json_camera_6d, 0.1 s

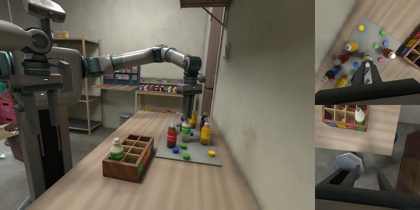R -367 69 503, -4 97 24, -22 22 -95, 60. L 151 60 779, -4 97 24, -85 9 -52, 19. Base. Camera 1180, 4 -97 -24
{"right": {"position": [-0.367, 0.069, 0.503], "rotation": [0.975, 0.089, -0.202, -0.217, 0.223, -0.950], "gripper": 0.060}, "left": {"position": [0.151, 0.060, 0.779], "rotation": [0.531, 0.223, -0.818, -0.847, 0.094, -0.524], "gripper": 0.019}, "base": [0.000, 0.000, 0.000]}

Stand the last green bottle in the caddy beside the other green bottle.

{"right": {"position": [-0.367, 0.068, 0.503], "rotation": [0.975, 0.088, -0.202, -0.217, 0.224, -0.950], "gripper": 0.060}, "left": {"position": [0.151, 0.006, 0.763], "rotation": [0.531, 0.221, -0.818, -0.847, 0.095, -0.524], "gripper": 0.000}, "base": [0.000, 0.000, 0.000]}
